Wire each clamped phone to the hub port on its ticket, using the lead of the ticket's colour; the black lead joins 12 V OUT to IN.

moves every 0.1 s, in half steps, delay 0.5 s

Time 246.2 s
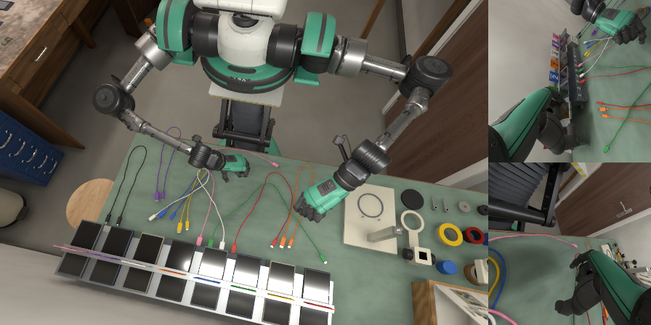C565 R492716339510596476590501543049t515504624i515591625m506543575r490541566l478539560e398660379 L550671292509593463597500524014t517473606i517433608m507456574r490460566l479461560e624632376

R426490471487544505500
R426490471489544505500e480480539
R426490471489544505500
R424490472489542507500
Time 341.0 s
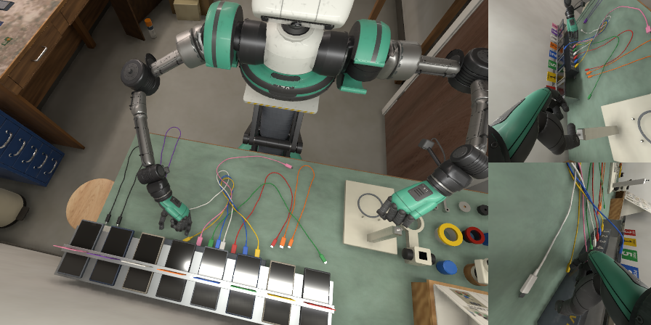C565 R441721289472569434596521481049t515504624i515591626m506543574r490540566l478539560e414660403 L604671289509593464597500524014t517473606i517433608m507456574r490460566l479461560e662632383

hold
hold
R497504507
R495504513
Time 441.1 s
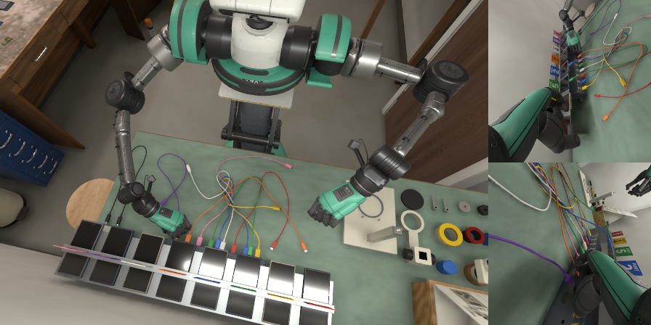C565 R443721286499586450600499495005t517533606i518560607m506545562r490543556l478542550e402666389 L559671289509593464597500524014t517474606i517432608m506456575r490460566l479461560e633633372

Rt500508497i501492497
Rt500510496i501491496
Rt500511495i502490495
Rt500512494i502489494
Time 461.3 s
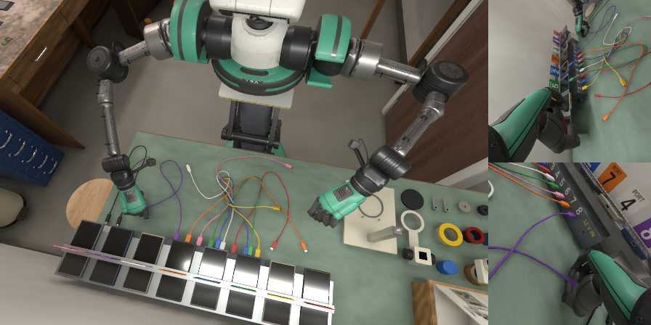C565 R409730310493600494540497408002t517534606i519557608m507545563r490543556l478542551e388654412 L559671289509593464597500524014t517474606i517432608m506456575r490460566l479461560e633633372

Rt500496500m500499505r500499504l501497503
Rt500498500m500500506l501497504
Rm500500506r500499507l501499505
R500498500t500498500i500503499m500500506l500500503
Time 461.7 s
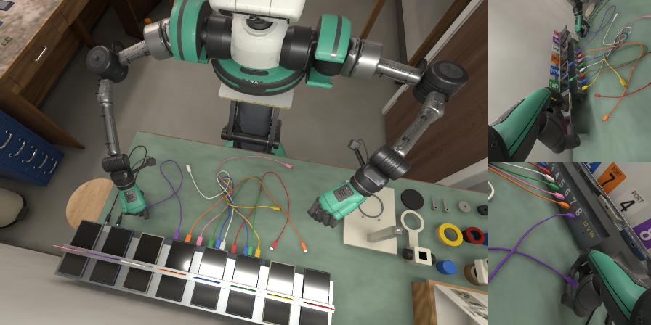C565 R409729310493600494540497408005t517532606i518559608m507545563r490542556l478542551e388654412 L559671289509593464597500524014t517474606i517432608m506456575r490460566l479461560e633633372

R500488500t499492501i499508499r500500504l500500502
R498474500t498487503i498513502r500500502l500500502
R496466499497492503500t497484509i498516510m500500501r500500502
R495462495493482508500t498485514i498517517l500500502
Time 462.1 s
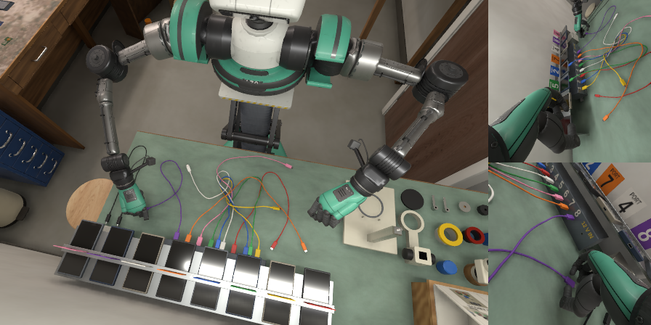C565 R409729310493600494540497408013t517527606i517566608m507544568r490541559l479540554e388654412 L559671289509593464597500524014t517474606i517432608m506456575r490460566l479461560e633633372

R489464494490472512500t502489514
R482466492489464515500t502494509i500505507
R475470487483458516500
R472474484479452517500t500499501
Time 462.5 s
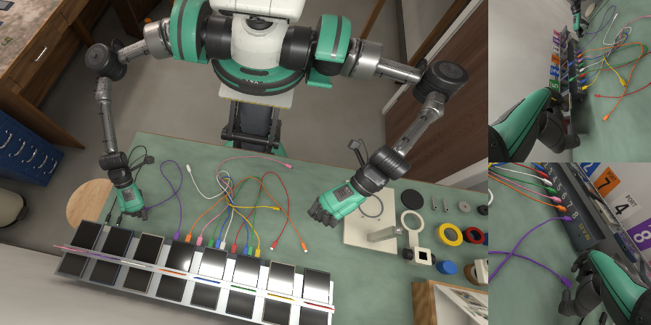C565 R409725310493600494541497409028t516518608i516576609m507544573r490540565l478539558e387653413 L559671289509593464597500524014t517474606i517432608m506456575r490460566l479461560e633633372

R470478484477450517500
R470480486477450515500t498499500
R470480486476452511500
R470480486475454510500t499500500
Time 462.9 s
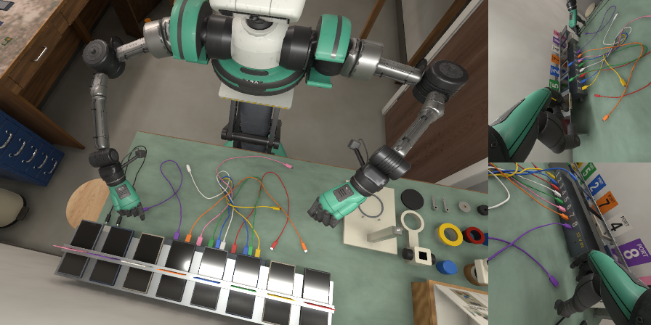C565 R405717308486598483561495421049t517504624i515591625m507544574r490540566l478539559e386650414 L559671289509593464597500524014t517474606i517432608m506456575r490460566l479461560e633633372

R472490486479460507500
R475500487482466504500
R484514491484474503500
R491524496488480503500
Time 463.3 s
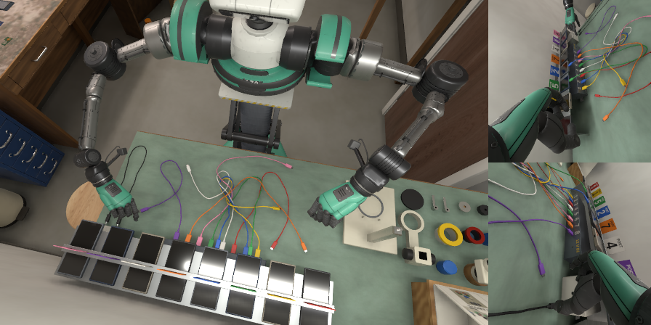C565 R399712304486591462585492449049t515503625i515591625m507544574r490540566l478539559e387652413 L559671289509593464597500524014t517474606i517432608m506456575r490460566l479461560e633633372

R496528499494488501500
R498524498
R500514500
hold
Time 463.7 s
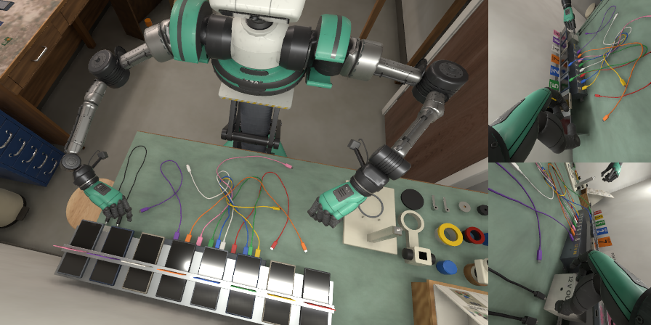C565 R394711300496584445596489476049t515503625i515591625m507544574r490540566l478539559e389656409 L559671289509593464597500524014t517474606i517432608m506456575r490460566l479461560e633633372

R500500502
hold
hold
hold
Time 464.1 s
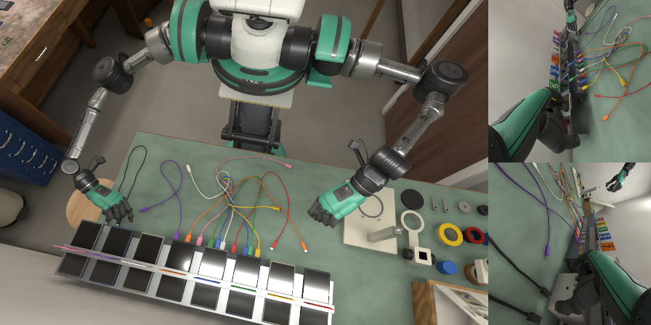C565 R393716299499581442598489483049t515503625i515591625m507544574r490540566l478539559e391660406 L559671289509593464597500524014t517474606i517432608m506456575r490460566l479461560e633633372

R500508500
R502518498500498500500e504502491
R502530498
R500532498500498502500
R500532502
R500522502
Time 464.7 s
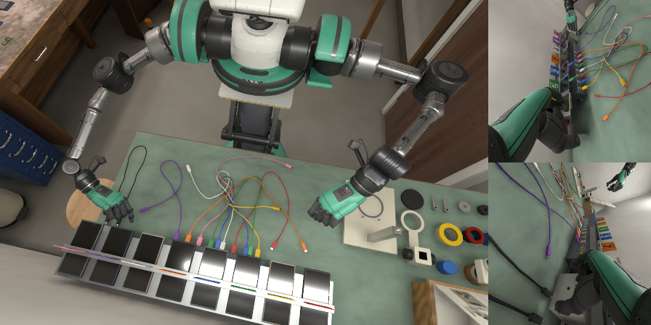C565 R393716299499581442598489483049t515503625i515591625m507544574r490540566l478539559e391660406 L559671289509593464597500524014t517474606i517432608m506456575r490460566l479461560e633633372

R500512500
R500502500
R494500501
R486500503
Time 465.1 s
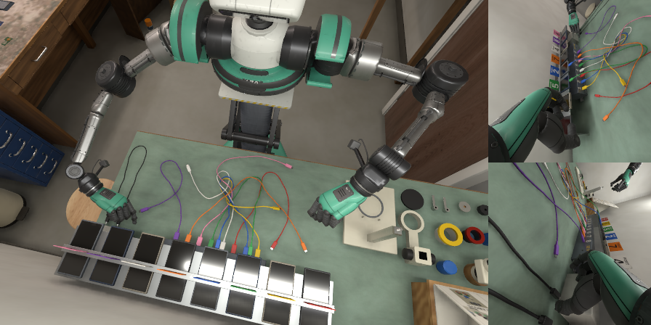C565 R393722299500582442598490485049t515503625i515591625m507544574r490540566l478539559e393662404 L559671289509593464597500524014t517474606i517432608m506456575r490460566l479461560e633633372

R482500502
R480500502
R482500504
R484500503
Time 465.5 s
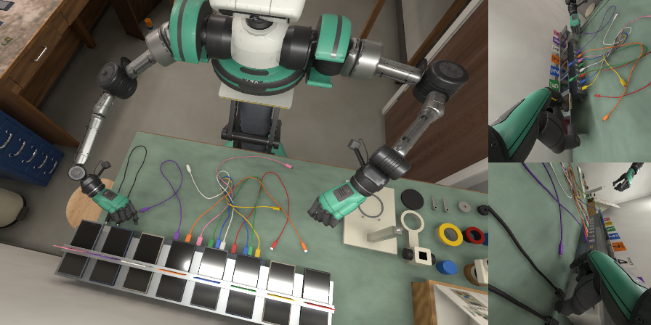C565 R393725299499582442598490485049t515503625i515591625m507544574r490540566l478539559e393663403 L559671289509593464597500524014t517474606i517432608m506456575r490460566l479461560e633633372

Rt501499500
hold
R500500500
Rt502499500
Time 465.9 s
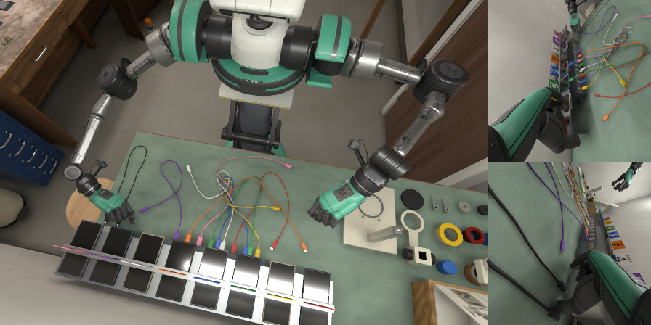C565 R390725300499582442598490485049t514504625i515591625m507544574r490540566l478539559e394663402 L559671289509593464597500524014t517474606i517432608m506456575r490460566l479461560e633633372

Rt501500499i500498497
R499500496500500502500t501505494i500492489
R500502492501502504500t501511486i501488483
R500502490501502506500t501511484i501490486
R500500492501502506500t501509488i502491493
R500500492499502506500t501510494i501490498
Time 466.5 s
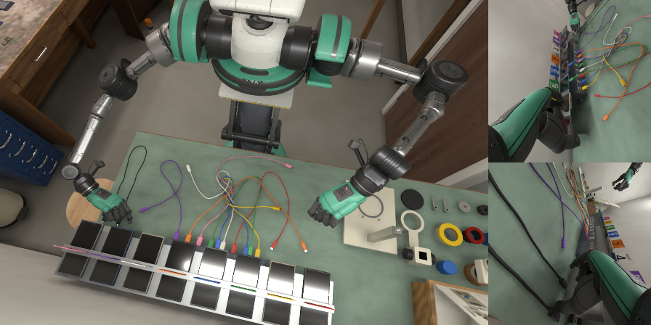C565 R388725300499582442598490485049t514504625i515591625m507544574r490540566l478539559e394663402 L559671289509593464597500524014t517474606i517432608m506456575r490460566l479461560e633633372

R500500492499502506500t501509498i502489500
Rt501510499i501495500
Rt500502500i500499499
Rt499500499i500496498m500500499r500500499l501500499
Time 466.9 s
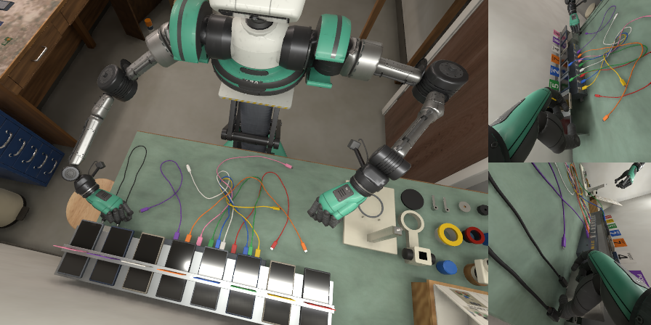C565 R387726299497582443598493484032t516514612i516578610m507544574r490540566l478539559e394663401 L559671289509593464597500524014t517474606i517432608m506456575r490460566l479461560e633633372

R500500500t500497500i500498500m500500501r499500500l501500501
Rt500502500
Rt501501500r500500501l500500501
Rt501505498i501495498m500500498r500500499l500500499
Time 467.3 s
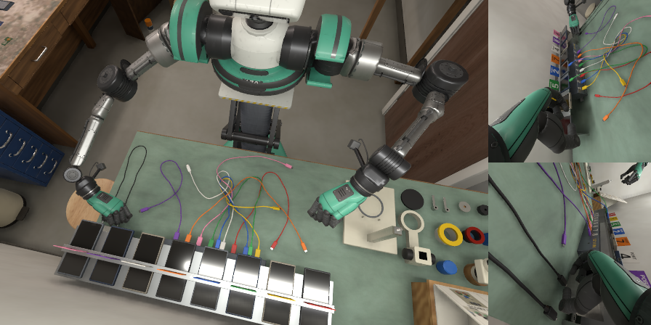C565 R387726297493582443598497483016t517525607i518566608m507544574r490540566l478539559e394663400 L559671289509593464597500524014t517474606i517432608m506456575r490460566l479461560e633633372

Rt501502500i500501500m499500500r501500500l500499500
Rt500503499i500498499l501500500
Rt500500501i499503501m500500501r500500501l500500501
R500504500
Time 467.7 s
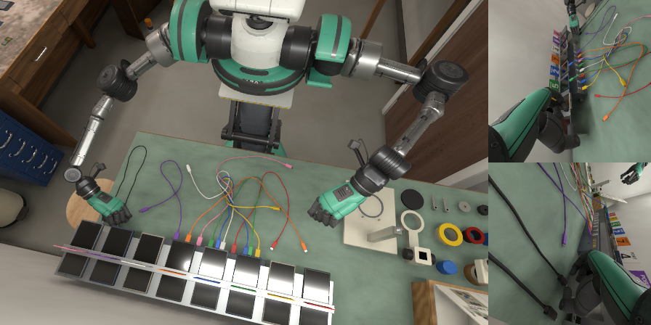C565 R387726297493582443598497483015t517525606i518565607m507544574r490540566l479539559e394663400 L559671289509593464597500524014t517474606i517432608m506456575r490460566l479461560e633633372

R500510500
R500516502
R500520502
R500518500
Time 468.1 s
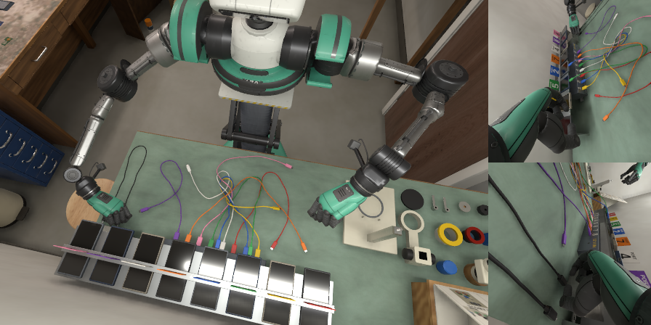C565 R387726297493582443598497483010t518529606i518564607m506544574r491540566l479539559e394663400 L559671289509593464597500524014t517474606i517432608m506456575r490460566l479461560e633633372

R500514500
R502510500
hold
hold
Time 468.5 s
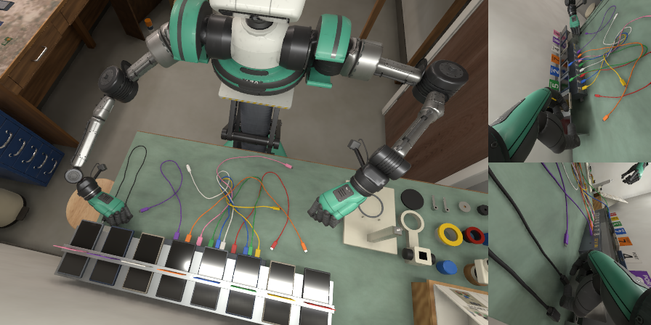C565 R388728297493582443598497483011t518529606i517565608m506544574r490540567l478539560e395664400 L559671289509593464597500524014t517474606i517432608m506456575r490460566l479461560e633633372

R500508502t501502501i500498500
R500506502t501504501i501495500
hold
Ri501495500
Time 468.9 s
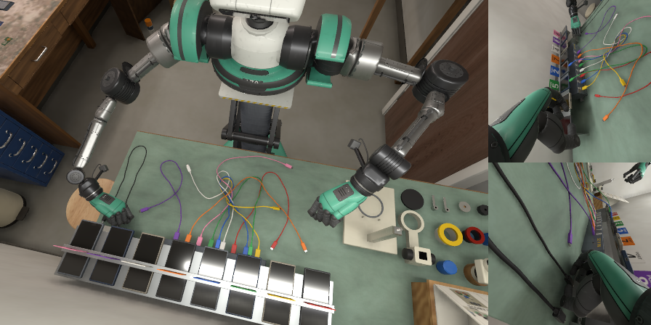C565 R387730297493581442598497483011t517529606i517565608m506544574r490540567l478539560e396665399 L559671289508593464597500524014t517474606i517432608m506456575r490460566l479461560e633633372

Rt501502500i500496500
Rt501502500i500496500
Rt501502501i500496501
Rt501503501i501496501
Rt501499500i500500501
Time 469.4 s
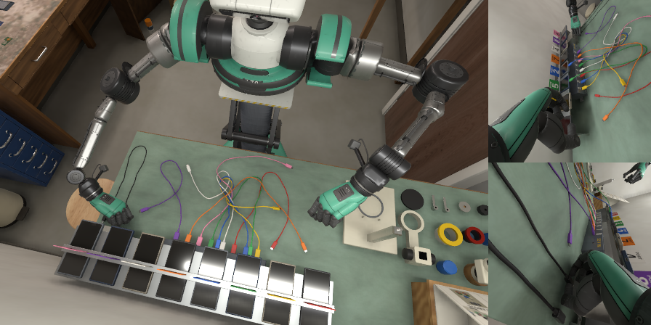C565 R388730297493581442598497483006t517532606i518561607m506544574r490540567l478539560e396665399 L559671289509593464597500524014t517474606i517432608m506456575r490460566l479461560e633633372

Rt501503498i501497498m500500499r500500498l501500498
Rt501508495i501493495m500500497r500500497l501500497
Rt502511494i502490494
Rt502509496m500500497r500500497l501500497
R498504502t501510496i502489495m500500497r500500497
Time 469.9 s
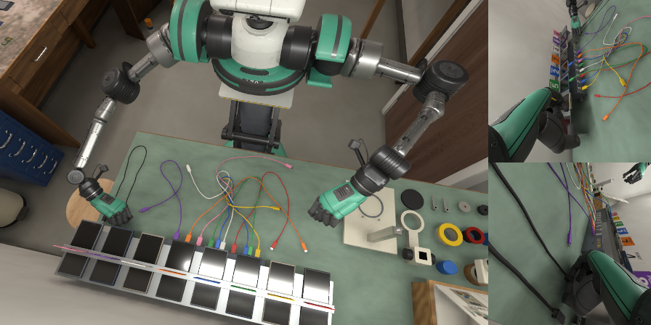C565 R388729297493581442598496483002t517534606i518558608m506544574r490540567l478539560e396665399 L559671289508593464597500524014t517474606i517432608m506456575r490460566l479461560e633633372

R498496502m500500497r500500497l501500498
R500484502t501510495m500500497r500500497l500500498
R502466502502500500500t501509496i502491495m500500497l500500498
R509450502t501505498i501494497m500500497r500501497l500500498e481472516
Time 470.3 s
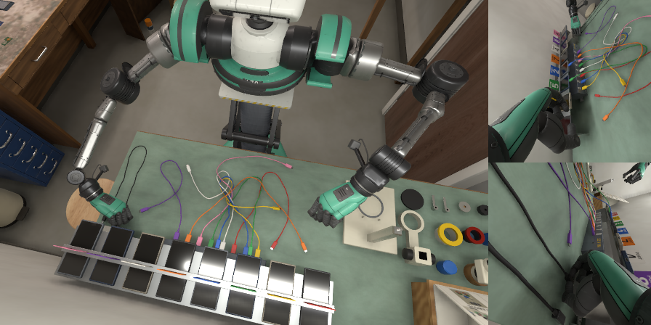C565 R388730297493581442598496483000t517535605i519558607m507544572r490540564l479539557e396665399 L559671289509593464597500524014t517474606i517432608m506456575r490460566l479461560e633633372

R520436506502500502500t501504498i501495497m500500497l500501498
R535430509504500501500m500500497r500501498
R561434515506500501500r499501498l500501499
R586448518508502500500t500505498m500501498l500501499
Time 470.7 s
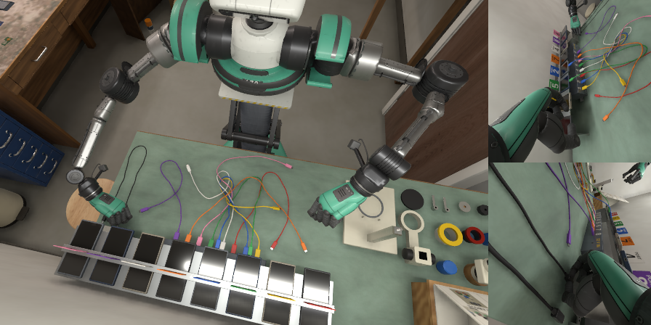C565 R388728297493582443598497483000t517535606i518557608m507544568r490540561l479539555e395664400 L559671289509593464597500524014t517474606i517432608m506456575r490460566l479461560e633633372

R603470510508502500500t500504498r500501499
R608490499508502500500r500501499l500501499
R602508488508500500500r500502499e507506478
R588522481506500499500e511512467
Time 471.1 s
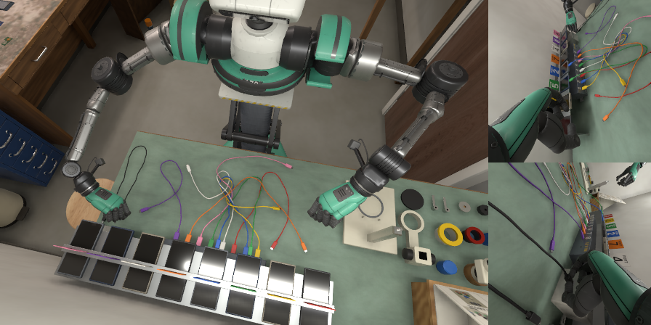C565 R392716298492583445598498482001t518535606i519557608m507544564r490541558l479540552e391658405 L559671289509593464597500524014t517474606i517432608m506456575r490460566l479461560e633633372

R566532473
R546540469502500500500
R526538470
R513534475t501505498
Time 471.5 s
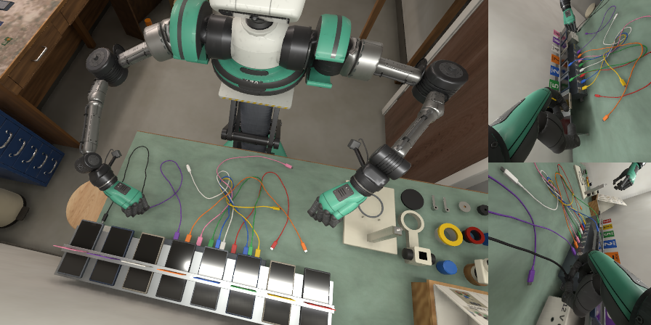C565 R409709301491586449598499481001t517535606i519557608m507545563r490542557l478541551e388654409 L559671289509593464597500524014t517474606i517432608m506456575r490460566l479461560e633633372

R504528481t500504498
R499520488
R499510494
hold
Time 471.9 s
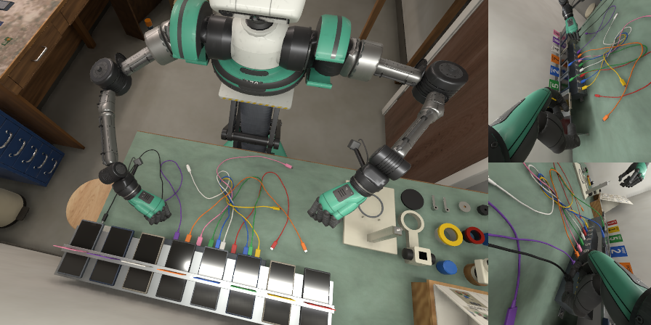C565 R428715296491588453598500481001t517535606i519557608m507545563r490543556l478542551e392658401 L559671289509593464597500524014t517474606i517432608m506456575r490460566l479461560e633633372

hold
hold
hold
R496492501492502502500
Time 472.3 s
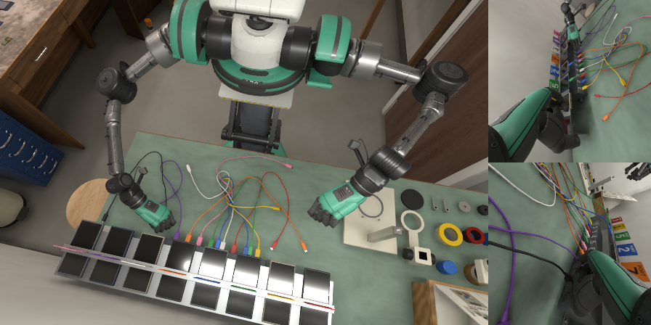C565 R429722291491588453598500481001t517535606i519557608m507545563r490543556l478542551e395662396 L559671289509593464597500524014t517474606i517432608m506456575r490460566l479461560e633633372

R494488499484504503500
R495488497486502503500
R497492497492502502500
R498496498496500501500
R500500500498500500500
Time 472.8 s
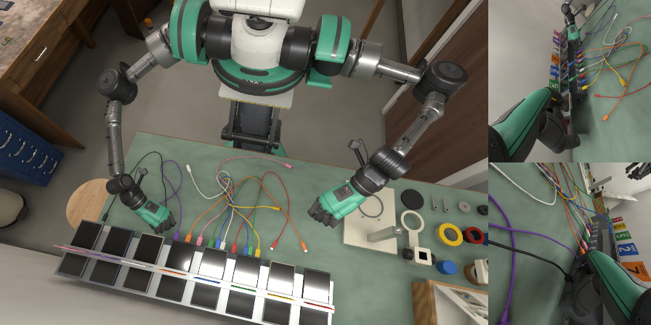C565 R429722291491588453598500481001t517535606i519557608m507545563r490543556l478542551e396662396 L559671289509593464597500524014t517474606i517432608m506456575r490460566l479461560e633633372

hold
R500498500
hold
hold
